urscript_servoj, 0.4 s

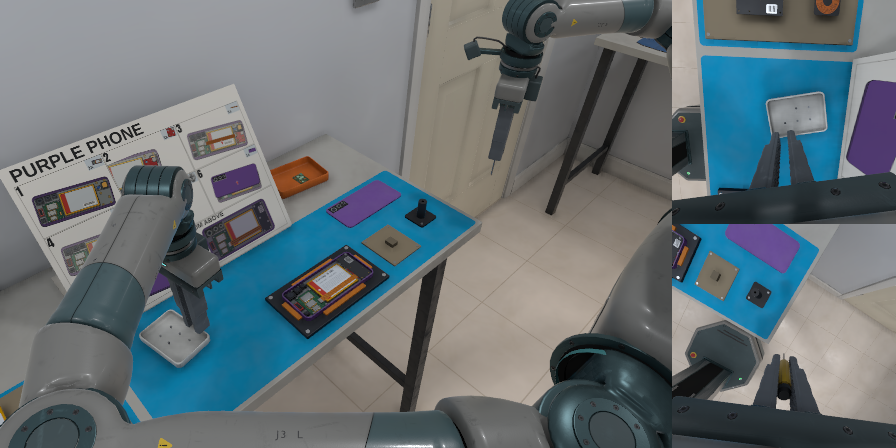R joints 122 57 -102 124 -67 93 -135, 460 -286 1000, 0 0 -100, 36 -93 0, 14. L joints 100 53 -95 101 -83 91 -33, 603 336 892, 0 -1 -100, 99 17 -1, 13. Torso joints 579. Base. Camera 83 537 1545, 53 -53 -66, -70 -71 0
servoj([2.1370, 0.9925, -1.7720, 2.1716, -1.1700, 1.6290, -2.3554]) # right
rq_move(227) # right
servoj([1.7410, 0.9309, -1.6556, 1.7593, -1.4549, 1.5970, -0.5765]) # left
rq_move(230) # left
set_torso([0.579])
set_base([0.000, 0.000, 0.0000])

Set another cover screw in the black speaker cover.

servoj([2.1356, 0.9922, -1.7732, 2.1725, -1.1711, 1.6283, -2.3546]) # right
rq_move(255) # right
servoj([1.7231, 0.9571, -1.6561, 1.7427, -1.4770, 1.5932, -0.6173]) # left
